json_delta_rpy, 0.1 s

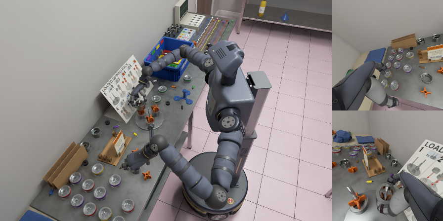R 535 -230 139, -16 47 -87, 95 31 0, 56, tips 16 9 125, 23 80 125, 6 81 125, -10 43 56, -22 41 51. L 520 329 311, 1 -10 -100, -99 -11 0, 80, tips 15 1 125, 24 -94 125, 6 -94 126, -10 -40 66, -21 -39 59. Base. Camera 387 911 1305, -1 -67 -74, -100 6 -4

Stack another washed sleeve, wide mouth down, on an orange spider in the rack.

{"right": {"position": {"x": -0.2, "y": 0.1, "z": -0.8}, "grip": 0.43}, "left": {"grip": 0.84}}
